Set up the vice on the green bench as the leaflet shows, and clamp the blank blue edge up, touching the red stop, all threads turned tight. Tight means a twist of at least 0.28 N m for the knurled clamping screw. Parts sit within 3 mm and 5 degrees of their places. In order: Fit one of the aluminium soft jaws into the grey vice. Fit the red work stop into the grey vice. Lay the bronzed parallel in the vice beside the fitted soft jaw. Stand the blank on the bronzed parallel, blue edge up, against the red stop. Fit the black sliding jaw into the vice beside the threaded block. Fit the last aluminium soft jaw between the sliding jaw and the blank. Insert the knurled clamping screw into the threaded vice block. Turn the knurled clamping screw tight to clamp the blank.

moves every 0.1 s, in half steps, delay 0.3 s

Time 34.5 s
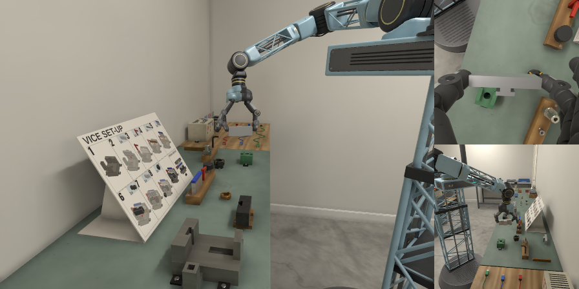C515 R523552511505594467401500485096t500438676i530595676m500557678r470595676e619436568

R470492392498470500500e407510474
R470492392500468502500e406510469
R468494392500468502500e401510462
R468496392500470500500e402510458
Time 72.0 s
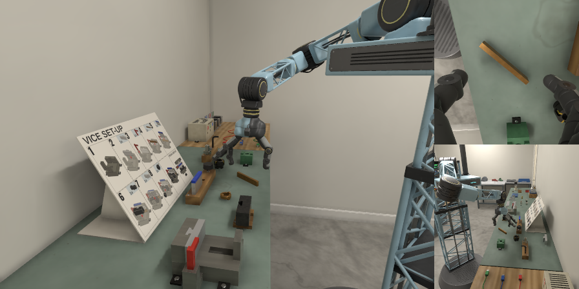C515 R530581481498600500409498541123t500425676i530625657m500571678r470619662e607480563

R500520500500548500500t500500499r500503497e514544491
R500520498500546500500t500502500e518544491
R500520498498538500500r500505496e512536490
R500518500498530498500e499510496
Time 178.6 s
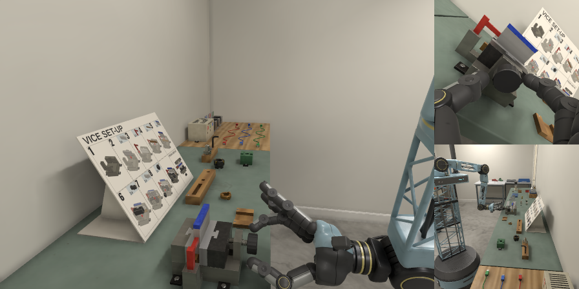C515 R522585363402501518514438577045t500464676i530620661m500533678r470624658e577473321

Rt500504500m500496500
Rt500504500m500496500
Rt500504500m500501500
Rt500499500m500499500
Rt500508498i500503498m500486496r500499501
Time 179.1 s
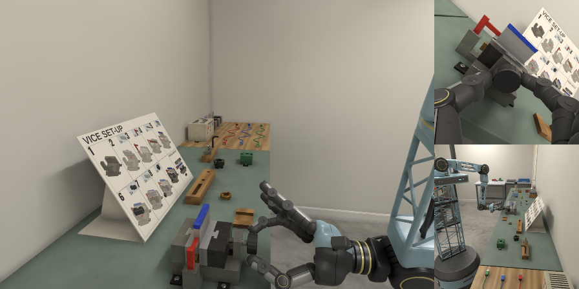C515 R522585363402501518514438577037t500469676i530620661m500529678r470624658e577473321

Rt500517494i500499501m500471489r500496504
Rt500524491i500495504m500462483r500492507
Ri500492507m500464484r500491507
R502498500498500500500t500524491i500492506m500464484r500492506
R502498500491500502500i500492506r500492506
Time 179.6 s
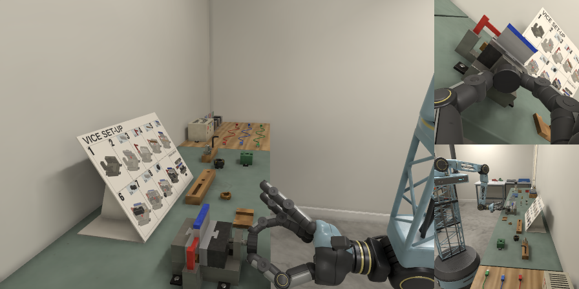C515 R522585363402500518514438577032t500471675i530618663m500527677r470619662e577472321

R502500500485500503500r500492505
R502500500481500504500i500498501r500492505
R502500500479500504500r500496503
R502500500479500504500i500499500r500495503
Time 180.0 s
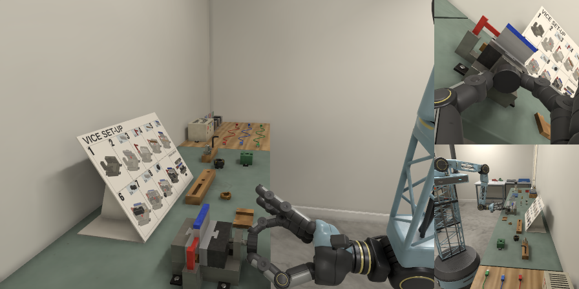C515 R522585363402500519515444581032t500471675i530609670m500526677r470608670e576472323

R502498500479500504500i500497502
R502500500479500504500i500494503r500499500
R502500500479500504500i500494503r500499500
R502500500479500504500i500497502r500498501
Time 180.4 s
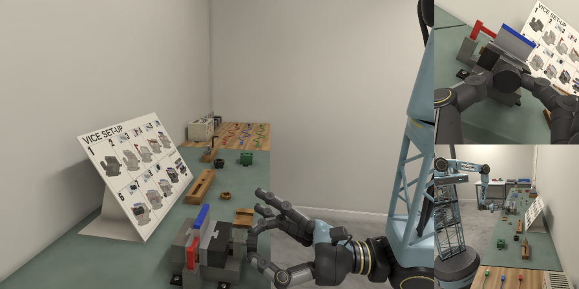C515 R522585363402500519517457589032t500471675i530607671m500527677r470602673e574472326

R502500502479500504500i500496502r500496502e494500509
R502500502479498504500
R502500502479500504500i500498501r500497501
R502500500483500503500i500498501r500497501
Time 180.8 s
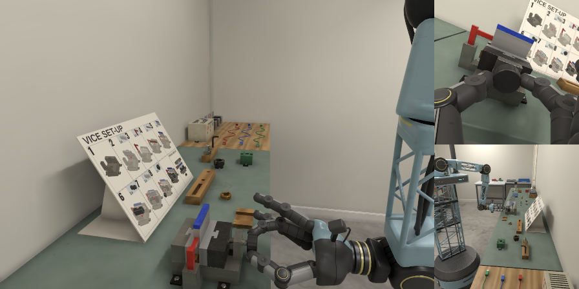C515 R522585363402501519518471594032t500471675i530601674m500527677r470600674e572471328

R502500500489500502500
R502500502491500502500r500497501
R502500502491500502500
R502500502489500502500
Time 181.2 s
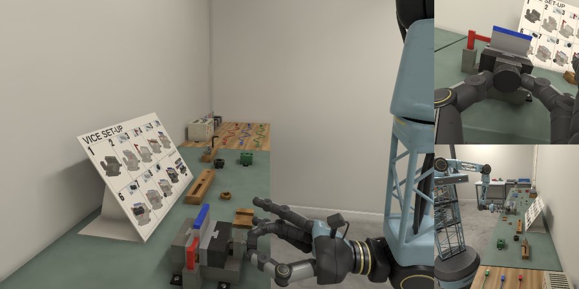C515 R522585363402501519518480596032t500471675i530599675m500527677r470597675e571471330

R502500502489500502500
R502500502492500500500
R500500500500500500500
hold
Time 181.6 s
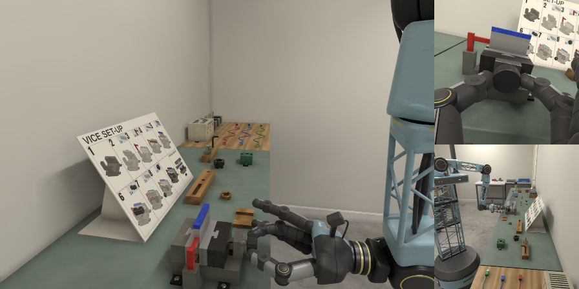C515 R522585363402500519518485597032t500471675i530598675m500526677r470595676e570472332

hold
hold
hold
R502500500t500521492m500467486
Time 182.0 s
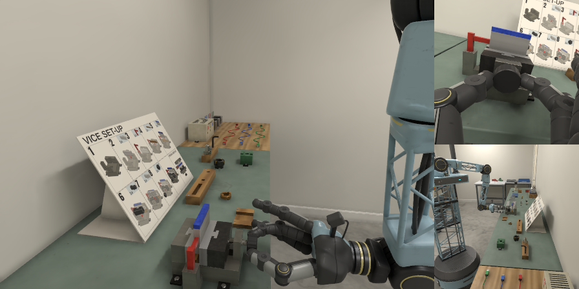C515 R522585363402500519518484597032t500471675i530598675m500527677r470595676e570472331

Rt500510497m500484495
Rt500499500m500499500
Rm500501500
hold
Rt500500499m500500499
R502498500t500499500m500501500
Rt500494500i500505497m500505500r500505497
Rt500489500i500515491m500511500r500516491
Rt500489500i500516490m500510500r500517491
Rt500493500i500516489m500506500r500521487
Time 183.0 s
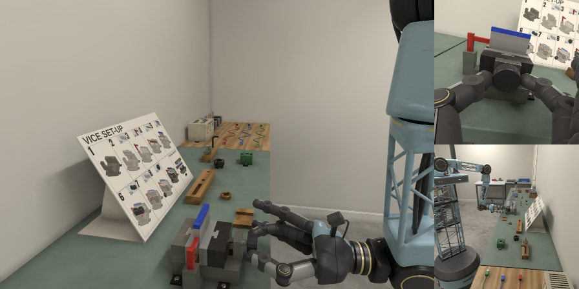C515 R522585363402500519518485597039t500468675i530598675m500530678r470596676e570472332

R506498499t500498500i500514490m500501500r500516489e506500491
R525496495t500497501i500511492m500503501r500511491e520502469
R547488491t500494501i500507494m500506501r500506495e532496451
R560466487502500498500t500491500m500509500e527480458
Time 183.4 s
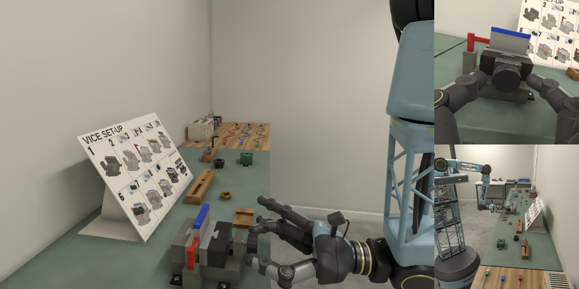C515 R523585363402500519518485597057t500459675i530617663m500539678r470618662e570472331

R559450489504500499500t500490500i500502498m500509500e516460469
R546450495t500493500i500505496
R531462496502502500500
R515480497i500503497
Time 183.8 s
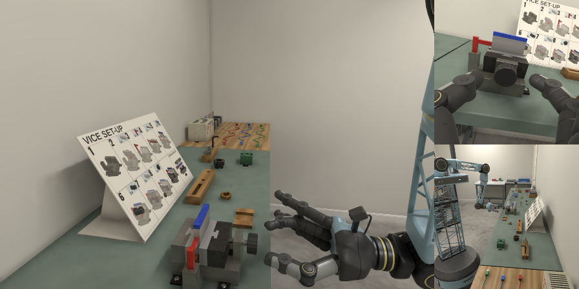C515 R535577361402501518518483597075t500450676i530621660m500548678r470625657e576467322

R504494499
hold
hold
hold
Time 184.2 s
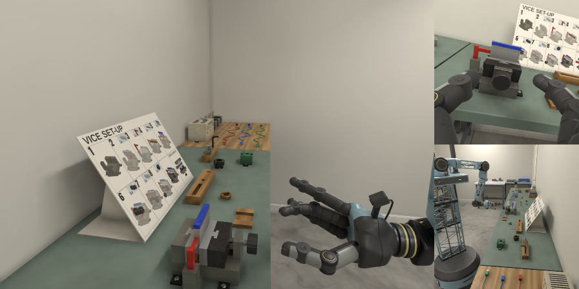C515 R538573360402501519518483597079t500448676i530625656m500550678r470625657e576463321

hold
hold
hold
hold
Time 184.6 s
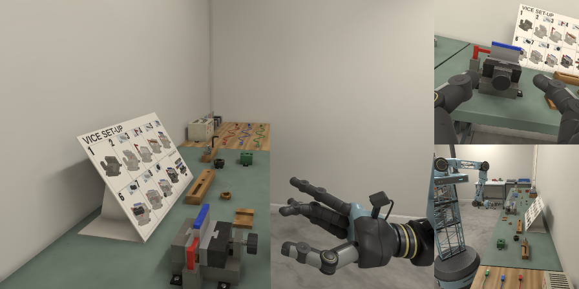C515 R538573360402501519519483597079t500448676i530625656m500550678r470624657e576463321

hold
hold
hold
hold
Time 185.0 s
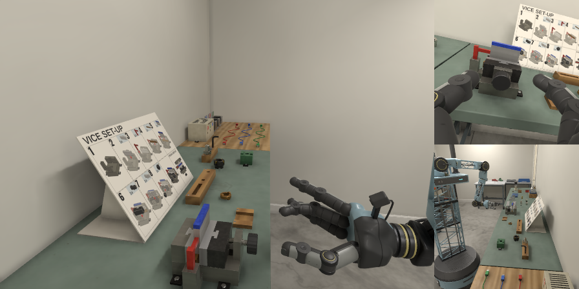C515 R538573360402501519519483597079t500448676i530625656m500550678r470624657e576463321

done
